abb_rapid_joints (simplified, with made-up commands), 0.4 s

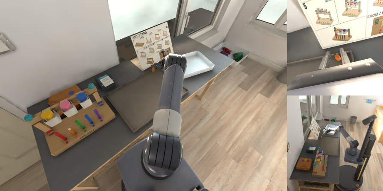R joints 44 81 36 59 47 -92, 692 -407 79, 75 15 -65, 20 -98 0, 32. Torso joints 527. Base. Camera 5 113 784, 51 -31 -80, -52 -86 0
MoveAbsJ [43.5,81.4,36.0,59.3,46.7,-91.7], v10, fine, tool0;
g_MoveTo 31.8;
Set_torso [527.4];
Set_base [0.0,0.0,0.0];

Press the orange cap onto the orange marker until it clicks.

MoveAbsJ [43.5,82.2,35.5,59.8,46.3,-92.0], v20, fine, tool0;
Set_base [0.1,-0.2,0.0];
